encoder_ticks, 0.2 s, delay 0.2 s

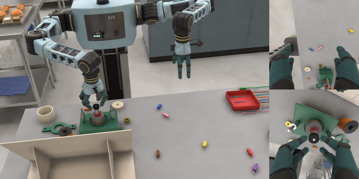R joints 94 16 -96 72 -79 95 -55, 504 -65 158, -16 -6 -99, 35 -94 0, 33, tips 19 -25 131, 19 25 131, -19 23 130, -19 -23 130. L joints 135 75 -124 115 -76 94 38, 409 331 236, 0 0 -100, 100 0 0, 112, tips 19 66 131, 19 -66 131, -19 -66 131, -19 66 131. Torso joints 688. Base. Camera 1477 75 885, -82 3 -57, 8 99 -6
3119,2234,955,2867,1146,3125,1418,33,19,-25,131,19,25,131,-19,23,130,-19,-23,130,3579,2896,635,3360,1180,3112,2478,112,19,66,131,19,-66,131,-19,-66,131,-19,66,131,688,0,0,2048

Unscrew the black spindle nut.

3131,2283,940,2917,1203,3010,2115,33,19,-25,131,19,24,131,-19,24,131,-19,-24,131,3580,2895,636,3359,1182,3113,2478,112,19,66,131,19,-66,131,-19,-66,131,-19,66,131,687,0,0,2048
